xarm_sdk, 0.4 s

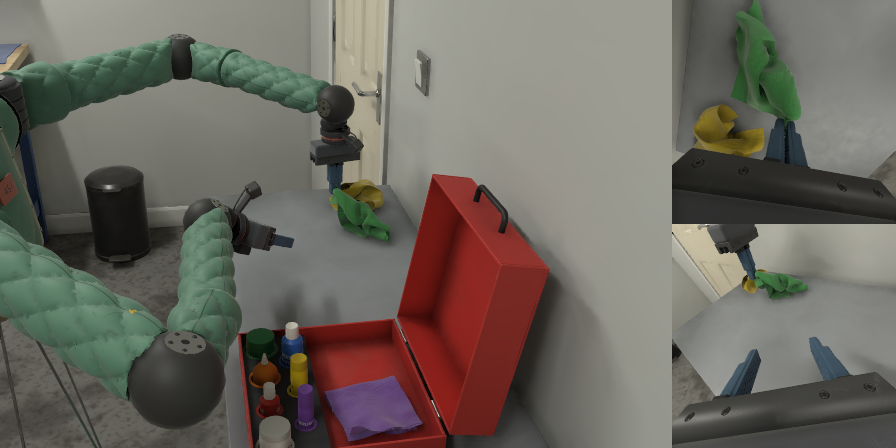R 641 13 110, 62 60 -50, 69 -72 0, 69. L 813 272 95, 0 0 -100, -98 -21 0, 2. Base. Camera 532 -1376 831, 15 88 -45, 99 -17 1
right.set_servo_cartesian([641.0, 12.9, 109.7, -179.8, -59.9, 43.8])
right.set_gripper_position(531)
left.set_servo_cartesian([813.0, 271.7, 95.4, 179.9, -0.2, -77.9])
left.set_gripper_position(18)
base.move(0.0, 0.0, 0.0)

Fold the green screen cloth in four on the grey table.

right.set_servo_cartesian([641.0, 13.0, 108.9, -179.8, -59.9, 43.8])
left.set_servo_cartesian([796.8, 241.2, 155.9, 179.9, -0.2, -78.0])
left.set_gripper_position(20)
